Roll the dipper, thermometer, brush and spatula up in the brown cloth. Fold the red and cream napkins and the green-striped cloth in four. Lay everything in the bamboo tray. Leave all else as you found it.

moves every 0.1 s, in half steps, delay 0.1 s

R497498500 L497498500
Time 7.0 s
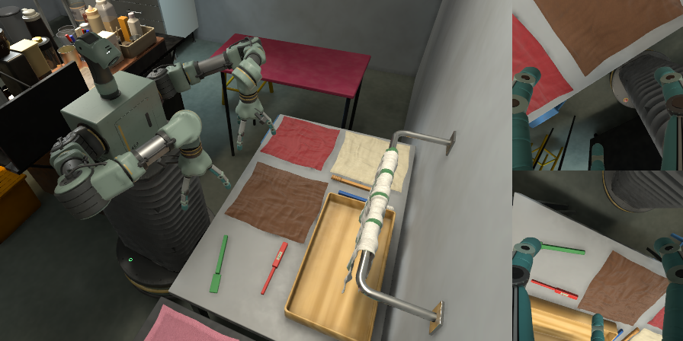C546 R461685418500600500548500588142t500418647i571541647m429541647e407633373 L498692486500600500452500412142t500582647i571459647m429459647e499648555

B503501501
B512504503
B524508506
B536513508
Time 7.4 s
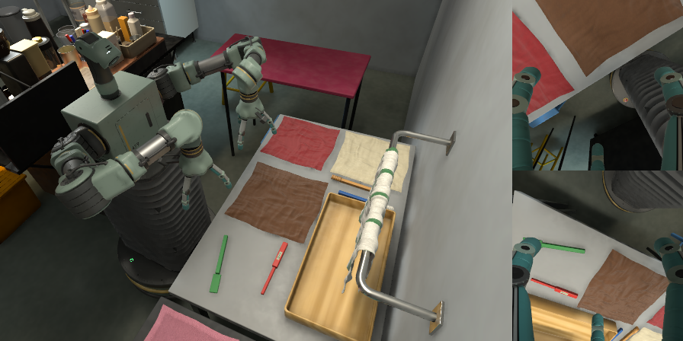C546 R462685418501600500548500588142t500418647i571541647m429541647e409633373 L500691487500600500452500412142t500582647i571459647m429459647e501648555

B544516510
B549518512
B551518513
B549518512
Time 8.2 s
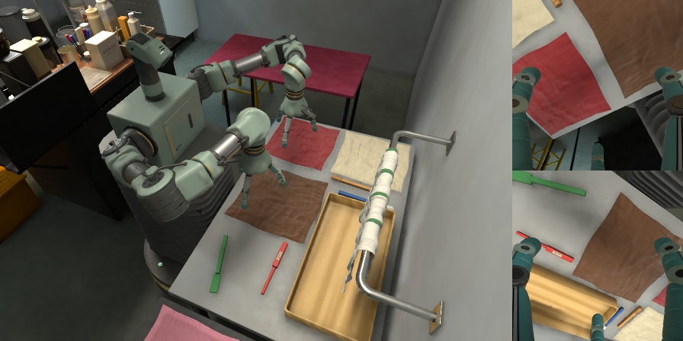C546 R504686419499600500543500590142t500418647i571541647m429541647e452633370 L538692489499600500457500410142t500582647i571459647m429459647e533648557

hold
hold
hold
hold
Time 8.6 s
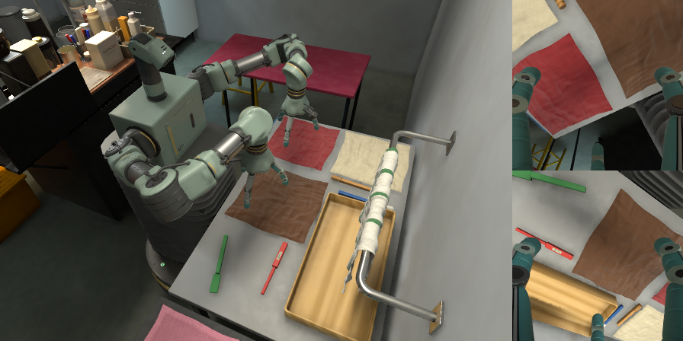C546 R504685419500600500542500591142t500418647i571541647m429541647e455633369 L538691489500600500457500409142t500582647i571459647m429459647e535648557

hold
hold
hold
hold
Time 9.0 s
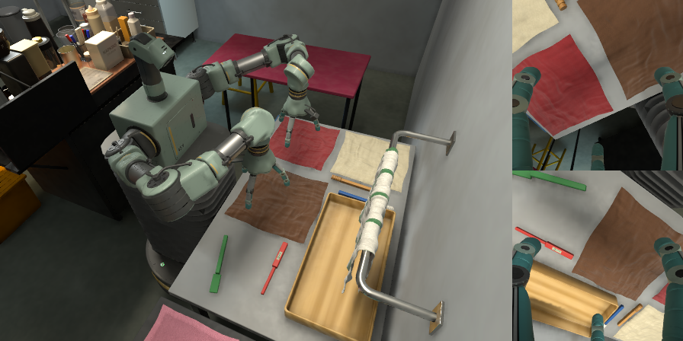C546 R506686418500600500542500591142t500418647i571541647m429541647e455633370 L539692489500600500458500409142t500582647i571459647m429459647e535648557

hold
hold
hold
R497498497500498500500t500501500i499500500m501500500 L500498500500496500500t500499500i499501500m501501500
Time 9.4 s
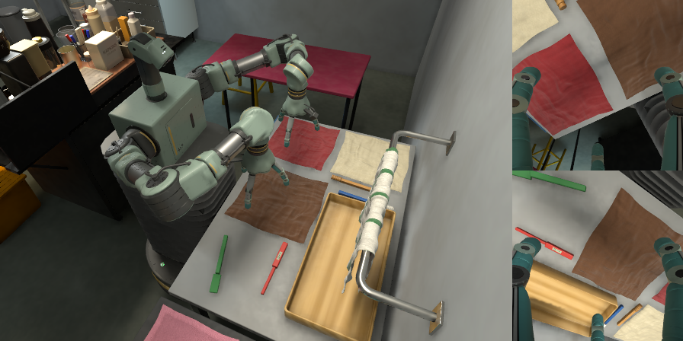C546 R505685419500600500542500591142t500418647i571541647m429541647e455633370 L538692489500600500458500409142t500582647i571459647m429459647e535648557

R491498495500494500500 L501498501500490500500
R488498489500490500500t500504501i494497502m506497502 L504498501500482500500t500495501i494503502m506503502
R484498485500484500500t500503500i498498500m502498500 L508498500499474499500t500497500i498501500m502501500
R483498481500480500500t500507502i492495503m508495503 L511500500499466499500t500494502i492505503m508505503
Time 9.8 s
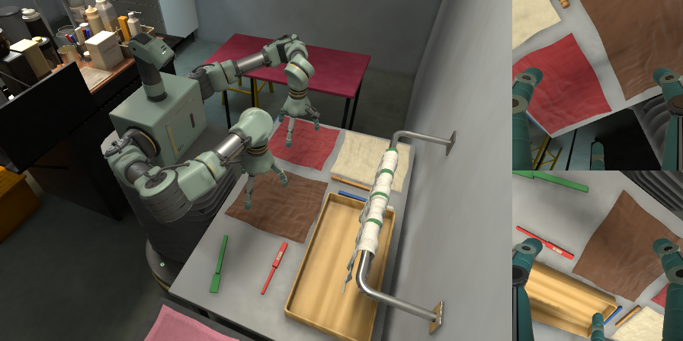C546 R504685418500600500539500592142t500420647i568540648m432540648e455633369 L539692489500600500463500407142t500579647i568461647m432461647e535648557

R480500478500476500500t500501499i500500499m500500499 L517500500499460499500t500499499i499500499m501500499
R478502477500474500500t500504501i495497501m505497501 L517502500499456499500t500496501i494503502m506503502
R478502474500474500500t500512502i484491503m516491503 L520502499499454499500t500487502i484509503m516509503
R478502474500474500500t500502500i500500499m500500499 L518502498499454499500t500498500i500500499m500500499
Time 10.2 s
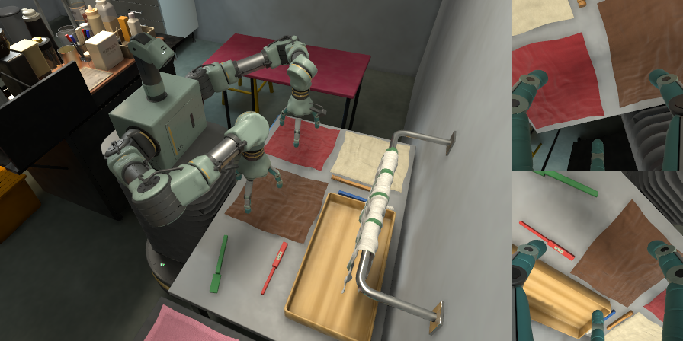C546 R502686414500600500527500596132t500425648i564537648m436537648e451633366 L542692489500600499484499401132t500575648i563463648m437463648e536649557

R477504475500474500500t500509501i489493502m511493502 L518504498499454499500t500491501i489506501m511506501
R477504475500474500500t500496498i507504497m493504497 L520504497499454499500t500504497i508496496m492496496
R478506477500472500500t500503500i497498500m503498500 L520504497499454499500t500497500i497502500m503502500
R478506477500472500500t500514501i483490500m517490500 L521504495497456500500t500486500i483510500m517510500
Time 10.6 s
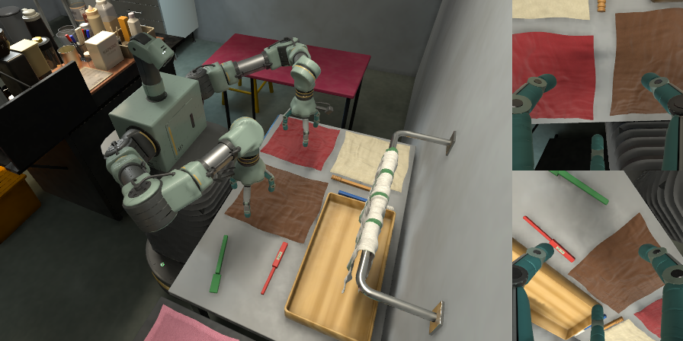C546 R498687410500600500513500599118t500431648i557533649m443533649e447634363 L546693488501600499509498400118t500568648i557467649m443467649e536651557

R477508478500472500500t500501499i502501498m498501498 L521506495497456500500t500497499i500500499m500500499
R477508478500474500500t500499498 L521506495499456499500t500494500i496503500m504502500
R478508477499474499500i509506497m491506497 L521506495499454499500t500507498i510494497m490494497
R478510477499474499500 L521506495499454499500
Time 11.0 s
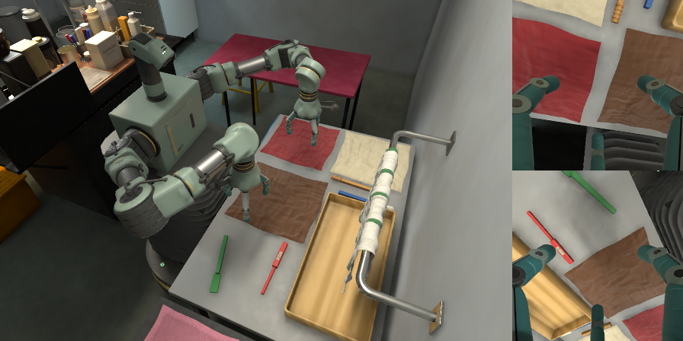C546 R495688406500600500498500600115t500434647i557532648m443532648e443635361 L549695487502600498534497406106t500562648i552470649m448470649e537653556

R480510478500474500500t500502500i499499499m501499499 L521508492499454499500t500502499i505497498m495497498
R478510479500474500500t500502500i499499500m501499500 L521508492499454499500i501500499m499500499
R480512481500474500500t500503500i497498500m503498500 L522508491499454499500t500497500i497502500m503502500
R478512479500474500500t500506500i495497501m505497501 L524508492499454499500t500494501i496502501m504502501
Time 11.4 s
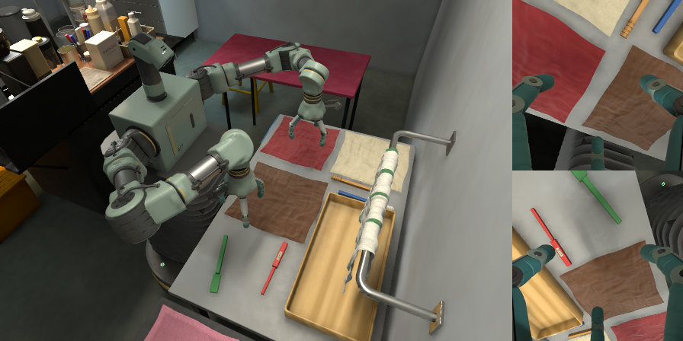C546 R492690402500600500483500599114t500435647i557533647m443533647e439636358 L553696486503600498557496418114t500564647i557467647m443467647e537655555

R480512481500472500500t500502500i498499500m502499500 L522508491499454499500t500497500i497501500m503502500e507522481
R478512482500472500500t500505501i492496501m508496501 L522510491499454499500t500496501i494503501m506504501
R478512482500472500500t500514500i480489499m520489499 L522510491499454499500t500489500i484510500m516510500
R478514482500474500500t500502499i498499499m502499499 L522510491499454499500t500499500i498501500m502501500
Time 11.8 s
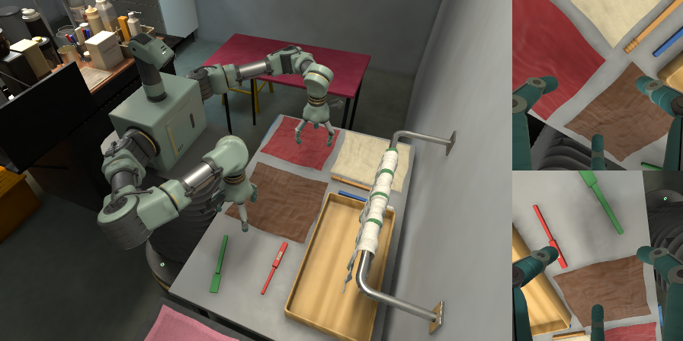C546 R489693399500600500468500595103t500440647i551530647m449530647e435637356 L557698485504600498576496435103t500560647i552470647m448470647e538657552

R480514481500474500500t500501499i498498499m502498499 L522508491499454499500t500496500i492505500m508504500
R480516484500474500500t500495500i508504500m492504500 L524508489497454500500t500503499i505497499m495497499
R480516484500474500500t500499500i502501500m498501500 L524510489497454500500i501499499m499499499
R480516484500474500500t500502500 L524512489497456500500t500500499
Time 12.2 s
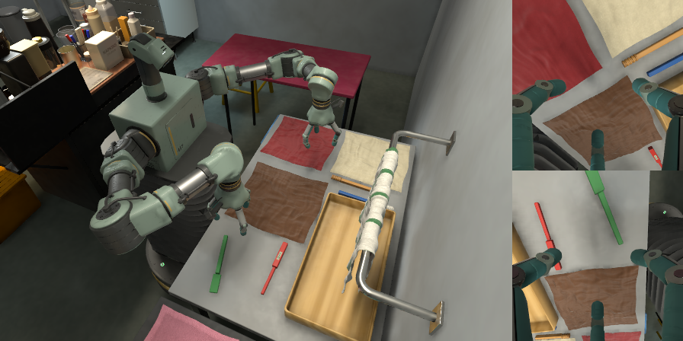C546 R486695396500600500455500589095t500443647i547527647m453527647e431639354 L561700483505600498590495456092t500556647i546474647m454474647e539660550

R480516484500472500500t500504500i498499500m502499500 L525512488497456500500t500497500i499500500m501500500
R480516484500472500500t500506500i493496500m507496500 L524512487497456500500t500495500i495503500m505503500
R480516484500472500500t500503500i498499500m502499500 L525512485497454500500i498502500m502501500
R481516485500474500500t500506499i493496499m507496499 L525514485496454499500t500495500i494504500m506504500
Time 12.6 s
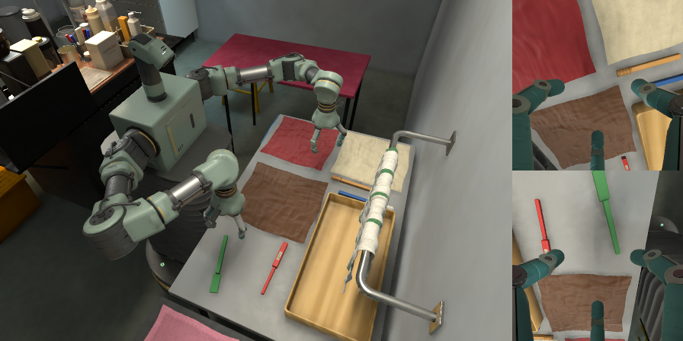C546 R483698393500600500442500581087t500447647i544525647m456525647e427641352 L565702481505600497598495480089t500553646i545474647m455474647e540662547

R481518485500474500500t500514498i484491497m516491497 L525514485496454499500t500489499i487507498m513508498
R483518486500474500500t500502500i497498500m503498500 L526516484496454499500t500498500i497502500m503502500
R481518485499474499500t500507500i492496499m508496499 L526518484497454500500t500493500i492504499m508504499
R481518485499472499500t500496501i506504501m493504501 L526518484497454500500t500502501i505497501m495497501e502510472
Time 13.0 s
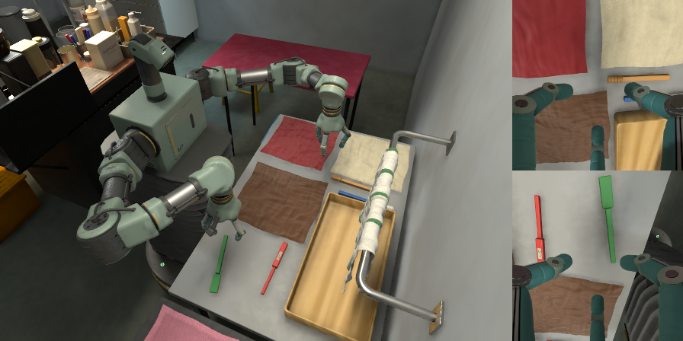C546 R481701391500600500430500572068t500455646i535520646m465520646e423643351 L570705478506600497600495505072t500546646i537479646m463479646e540665543

R480518486500472500500t500500501i503502501m497502501 L526518484497454500500t500500501i502499500m497498500
R481518488500472500500 L528518482497454500500t500502500
R481520488500472500500t500501500i499499500m501499500 L528520482497454500500t500498500i500501500m501500500e501506467
R483524489500470500500t500505499i493496499m507496499 L529520481494456500500i499501500m501501500
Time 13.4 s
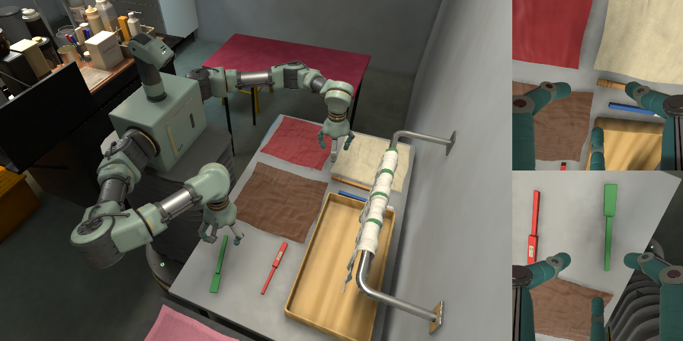C546 R478705388500600500420500560074t500455647i539522647m461523647e420645349 L574708475506600497595495531076t500546647i539477646m460477646e541666539

R483528489500470500500t500504500i497498500m503498500 L529520481496456499500t500497500i498501500m503502500
R481530491500470500500t500507499i493496499m508496499 L529520478496454499500t500495499i493504499m506504499
R481530491500472500500t500502500i500500501m501500500 L529522478497454500500t500497500i497501500m503501500
R481532491500472500500t500503499i495497499m505497499 L529524478497454500500t500495499i494503499m506503499
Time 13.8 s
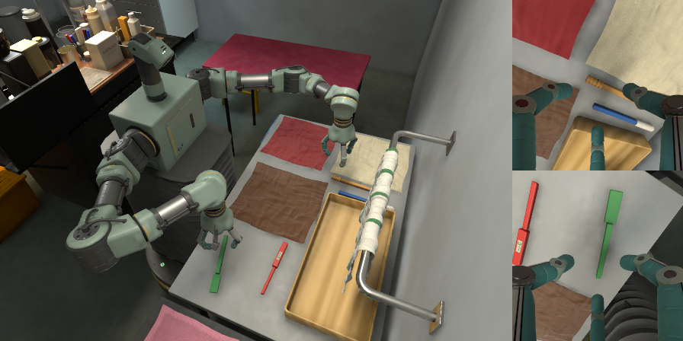C546 R475710386500600500411500546061t500460646i533519646m467519646e417647348 L579712472507600496584496553067t500542646i536480646m464479646e541668534

R481534491500470500500t500499500i500500501m500500501 L529524478497454500500t500488498i487507497m513508497e497508456
R484536491499470499500t500503500i495497499m504497500 L529524478496454499500t500498500i497502500m503502500e497506456
R484534491499472499500t500501501i501501501m498501501 L529522478496456499500t500492499i491505499m509505499e496504455
R489524495500480500500i501501500 L519514485497468500500t500505501i506496502m494496502e496504463
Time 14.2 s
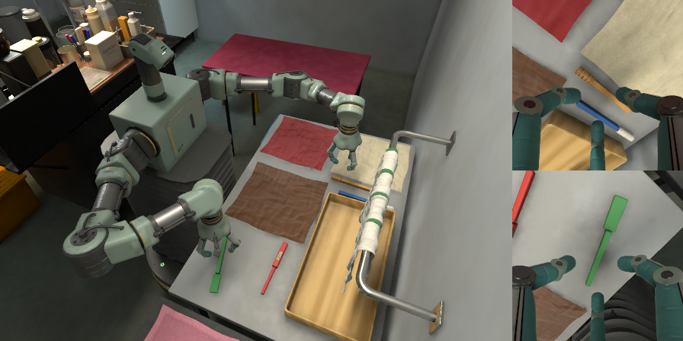C546 R473716384500600500405500531056t500462646i531518646m469518646e413651347 L585716468507600497568498573050t500535646i528484645m472484645e541670528

Lt500504501e497500477
hold
Ri501500500 L499498501
hold
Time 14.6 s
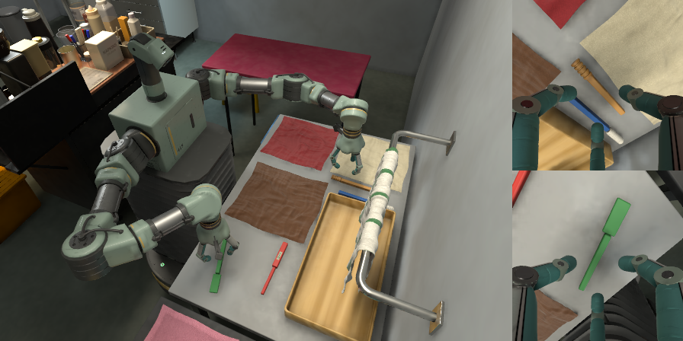C546 R472718383500600500403500525059t500462647i532519647m467519647e412652346 L587718466507600497560498580060t500538647i532481646m467481646e540670524

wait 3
R499494504 L497496503
hold
hold
R497496503
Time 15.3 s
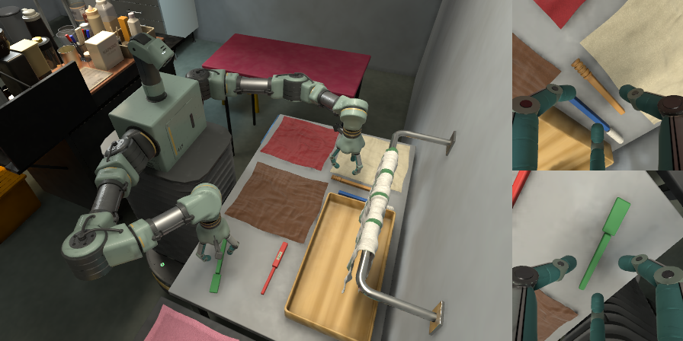C546 R472718384500600500403500525059t500462647i533519647m467519647e412652346 L586717466507600497560498580061t500539647i533480646m467480646e540670524

L497496503
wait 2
R494506500500494500500t500501500i499500500m501499500 L506502497499490499500t500497500i497502500m503502500
R493514499500488500500 L511508491497482500500t500494499i493505499m507504499
R491518497500486500500t500505499i494497499m506497499 L514512488497478500500t500498500i498502500m502502500
R493516499499488499500t500501500i499500500m501500500 L511510491497480500500t500501500i501500500m499500500
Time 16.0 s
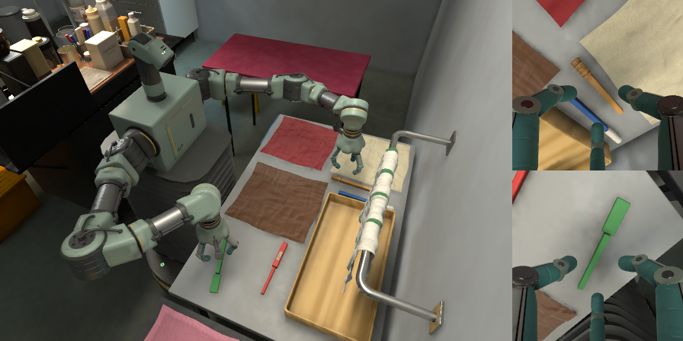C546 R471719384500600500403500522058t500463647i532519647m468519647e412652346 L587718466508600496557498582056t500536647i531482646m469482646e540670523

R494508500499492499500i500499500 L507506496
Ri502501500m499501500
R499498501500498500500
hold
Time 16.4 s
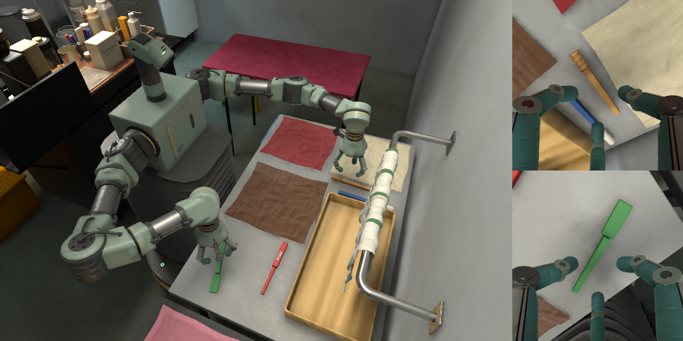C546 R470721383500600500401500517055t500464647i531518646m469518647e411653346 L589720464508600496550499587057t500537646i531482646m469482646e540671521

hold
hold
R499502504
R499508504t500501500m501499500
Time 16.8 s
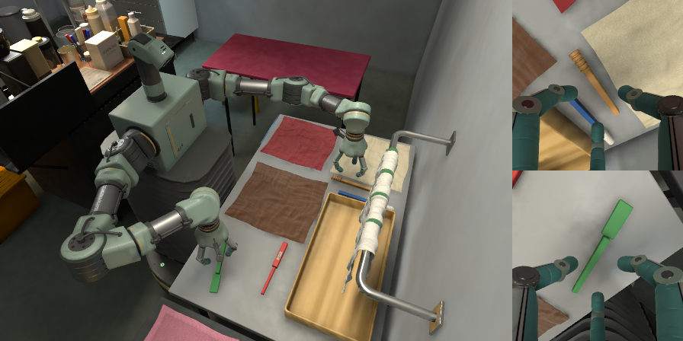C546 R470721383500600500401500517056t500464647i531518646m469518647e411653346 L589720464508600496549499587057t500537646i531482646m468482646e540671521

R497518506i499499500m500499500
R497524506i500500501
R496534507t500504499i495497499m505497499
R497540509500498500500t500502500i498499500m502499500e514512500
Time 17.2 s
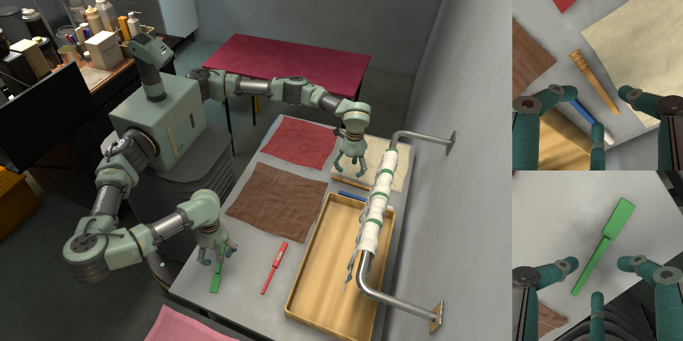C546 R470724383500600500401500517054t500465647i531518647m470517647e411655346 L589720464508600496550499587057t500537646i531482646m468482646e540671521

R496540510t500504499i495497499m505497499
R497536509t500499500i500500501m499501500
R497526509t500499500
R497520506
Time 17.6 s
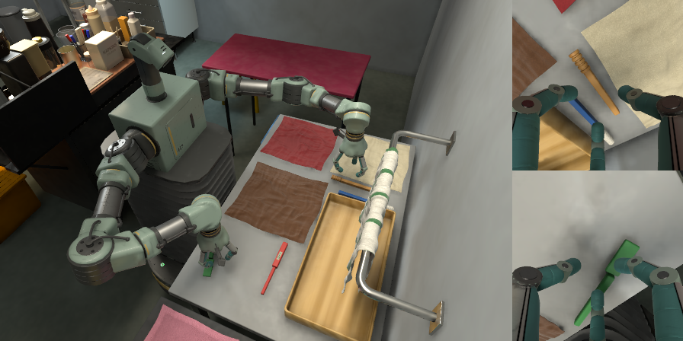C546 R470731385500600500401500516048t500468646i528516646m473516646e413657346 L589720464508600496550499587057t500537646i531482646m468482646e540671521

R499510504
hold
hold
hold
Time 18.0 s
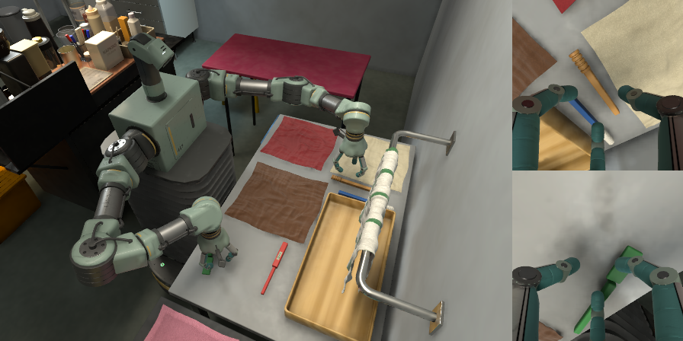C546 R470733385500600500401500516050t500467646i529516647m471517646e413658346 L589720464508600496550499587057t500537646i531482646m468482646e540671521

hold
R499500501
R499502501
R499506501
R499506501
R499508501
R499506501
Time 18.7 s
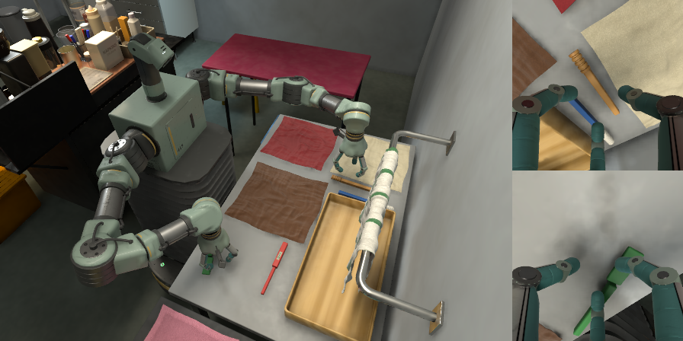C546 R470734385500600500401500516050t500467646i529516647m471517646e414659346 L589720464508600496550499587057t500537646i531482646m468482646e540671521

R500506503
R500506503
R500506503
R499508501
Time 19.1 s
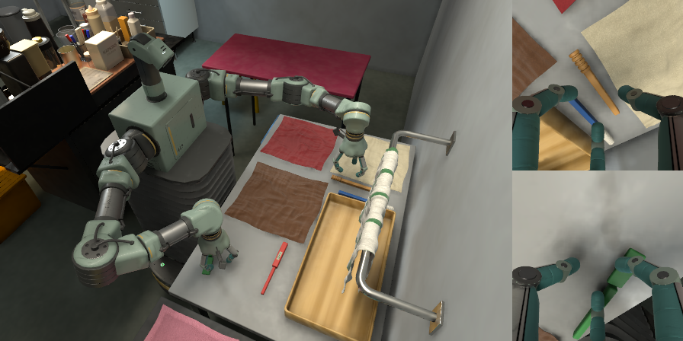C546 R470735385500600500401500516050t500467646i529516647m471517646e414659346 L589720464508600496550499587057t500537646i531482646m468482646e540671521

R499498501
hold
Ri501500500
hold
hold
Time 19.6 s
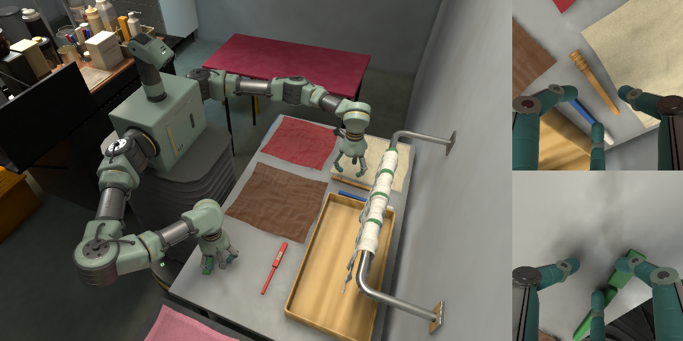C546 R470736385500600500401500516050t500467646i528516646m471517646e414660346 L589720464508600496550499587057t500537646i531482646m468482646e540671521

hold
R499490501
R497484503i501501500
R499478504
R496474507i500501500
R492474517i499500500
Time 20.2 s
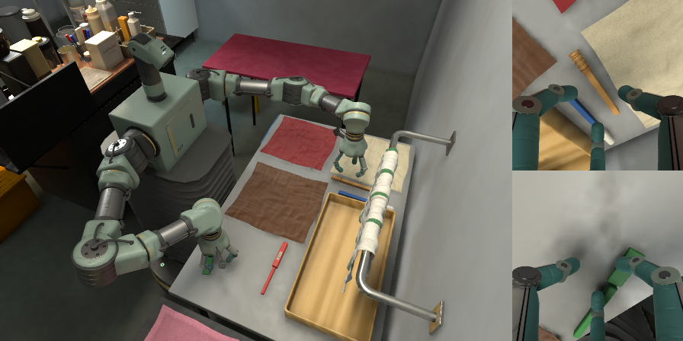C546 R470734385500600500401500516051t500467646i529517646m471517646e414659346 L589720464508600496550499587057t500537646i531482646m468482646e540671521

R488474527500498500500
R483480539
R479484546500496500500
R477490550
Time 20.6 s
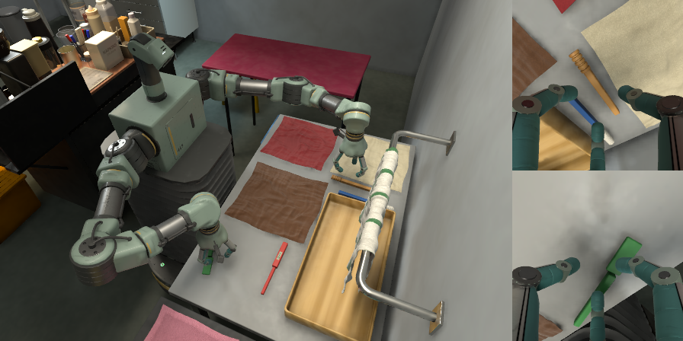C546 R468731388500600500401500515050t500467646i529517646m471517646e414657346 L589720464508600496550499587057t500537646i531482646m468482646e540671521

R477496550500496500500
R477502550500496500500
R479508546
R484510537500496500500
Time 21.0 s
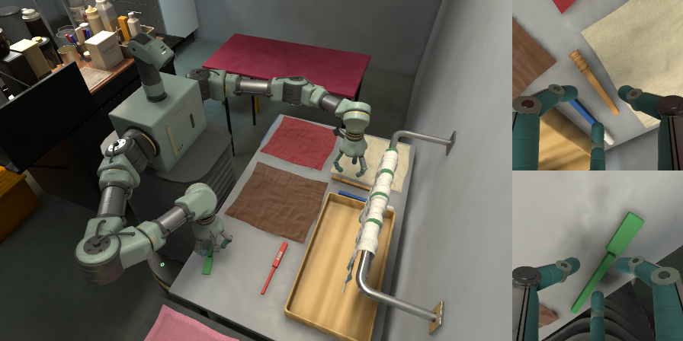C546 R465730396500600500401500513050t500467646i529517646m471517646e417657346 L589720464508600496550499587057t500537646i531482646m468482646e540671521

R489514526
R493514516
R496516507
R499510504
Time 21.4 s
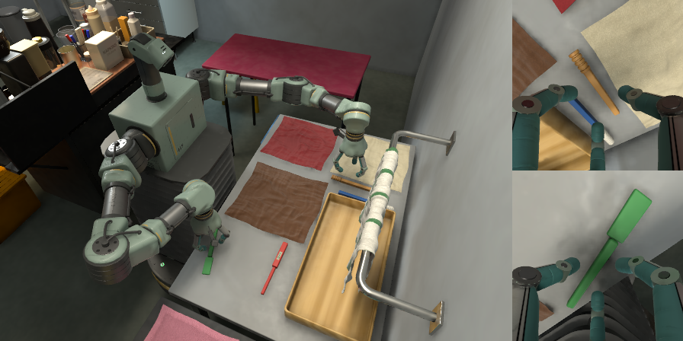C546 R463732400500600500401500512050t500467646i529517646m471517646e420659347 L589720464508600496550499587057t500537646i531482646m468482646e540671521

hold
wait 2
R499498501
R499500501
R499502501
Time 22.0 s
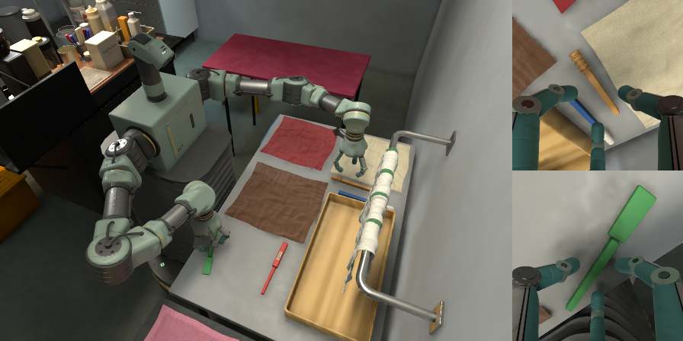C546 R463734401500600500401500512050t500467646i529517646m471517646e421660347 L589720464508600496550499587057t500537646i531482646m468482646e540671521

R499506501
R499506501
R499506501
R499506501
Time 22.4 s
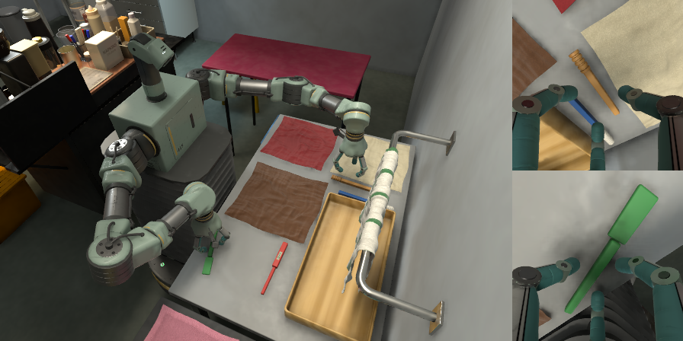C546 R463735401500600500401500512050t500467646i529517646m471517646e421660347 L589720464508600496550499587057t500537646i531482646m468482646e540671521

R499506501
R497506503
R497506503
R497506503
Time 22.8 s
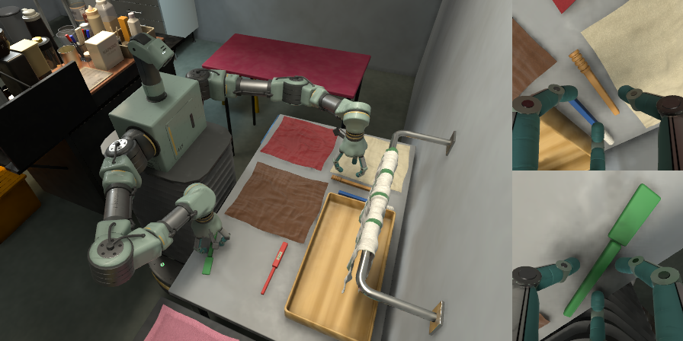C546 R463737401500600500401500512050t500467646i529517646m471517646e421661347 L589720464508600496550499587057t500537646i531482646m468482646e540671521

R500506503
R500506503
R500506503
R499498501
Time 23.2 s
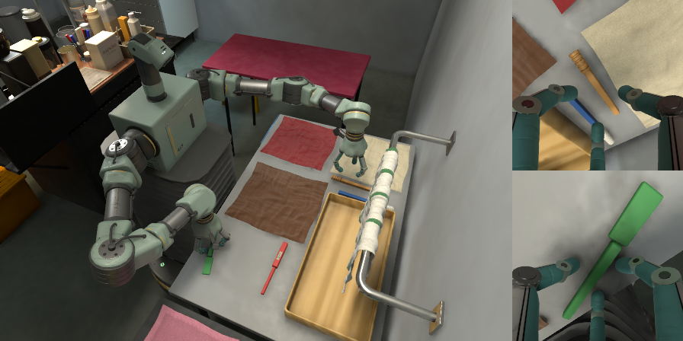C546 R463737401500600500401500512051t500467646i529517646m471517646e422662347 L589720464508600496550499587057t500537646i531482646m468482646e540671521

Ri500499501m500500501
hold
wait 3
Rt500504500i496497500m505497500
R499498501
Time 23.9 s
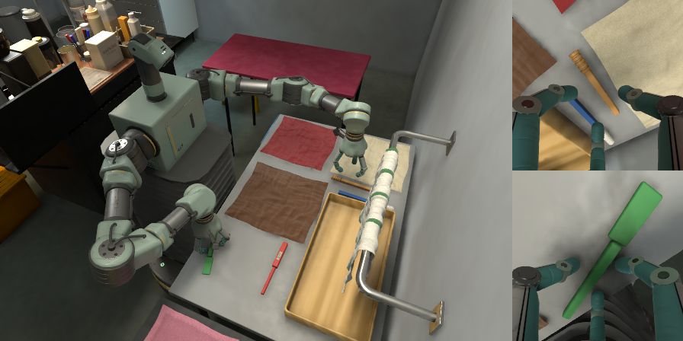C546 R463737401500600500401500512050t500467646i528517647m471516647e421662347 L589720464508600496550499587057t500537646i531482646m468482646e540671521

Ri495497500
Rt500504501i495497500m505497500
Rt500504501i495497500m505497500
Rt500504500i495497500
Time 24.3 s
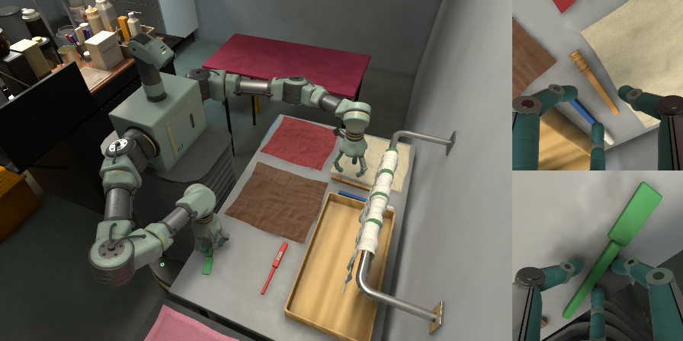C546 R463737401500600500401500512038t500472647i524514647m477513647e421662347 L589720464508600496550499587057t500537646i531482646m468482646e540671521

Rt500506500i495497500m505497500
R500498503t500506500i495497500m505497500
Rt500505500i495497500m505497500
Rt500506500i495497500m505497500
